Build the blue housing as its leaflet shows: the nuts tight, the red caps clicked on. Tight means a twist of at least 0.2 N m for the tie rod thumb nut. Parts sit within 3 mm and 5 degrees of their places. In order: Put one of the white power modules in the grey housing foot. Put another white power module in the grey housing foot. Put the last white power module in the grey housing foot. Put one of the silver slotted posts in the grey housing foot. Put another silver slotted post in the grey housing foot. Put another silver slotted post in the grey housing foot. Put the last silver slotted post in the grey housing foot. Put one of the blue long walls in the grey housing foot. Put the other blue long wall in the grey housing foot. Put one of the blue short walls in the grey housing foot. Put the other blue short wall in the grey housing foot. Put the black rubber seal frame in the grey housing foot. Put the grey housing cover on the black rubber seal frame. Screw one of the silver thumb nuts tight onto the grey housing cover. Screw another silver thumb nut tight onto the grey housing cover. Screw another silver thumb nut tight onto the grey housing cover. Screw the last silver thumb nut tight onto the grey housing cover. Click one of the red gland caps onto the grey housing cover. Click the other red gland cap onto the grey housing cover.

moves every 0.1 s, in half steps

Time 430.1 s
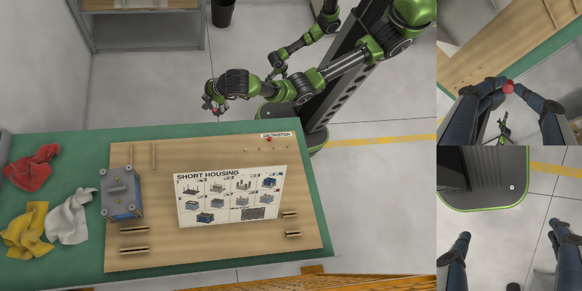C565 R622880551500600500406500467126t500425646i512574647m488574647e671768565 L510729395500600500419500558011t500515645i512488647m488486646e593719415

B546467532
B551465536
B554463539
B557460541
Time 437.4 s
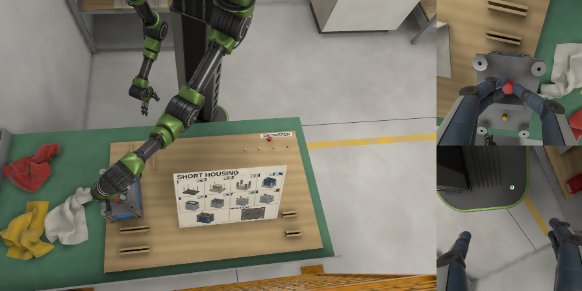C565 R419880493500600500460500408126t500425646i512574647m488574647e438768537 L421762314502600498402501481008t500514644i512489646m488487646e482727390

L502516502m500520491
L502512502
L500510502
L500508502
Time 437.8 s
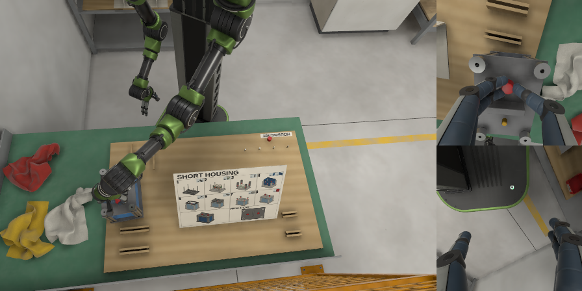C565 R419880493500600500460500408126t500425646i512574647m488574647e438768537 L421765314502600498402502481008t500513644i512489646m488487646e482727390

L500508502
L500510502
L500512502
L500514502
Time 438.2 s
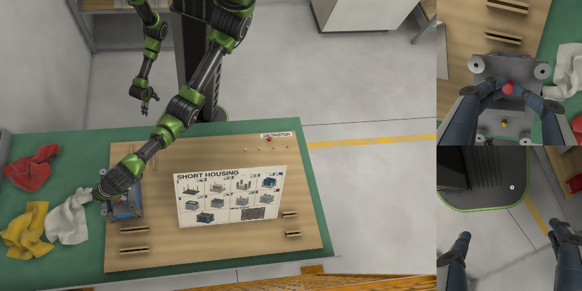C565 R419880493500600500460500408126t500425646i512574647m488574647e438768537 L421766314502600498402501481008t500513644i512489646m488487645e482727390

hold
L500512502
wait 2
L500506502
L500500502t500479490i500519491
L500496502
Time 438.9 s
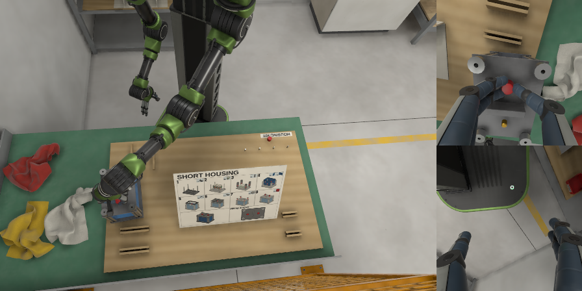C565 R419880493500600500460500408126t500425646i512574647m488574647e438768537 L421766314502600498402502481008t500513644i512489646m488487645e482727390

L500494502
L501494504
hold
L500494502
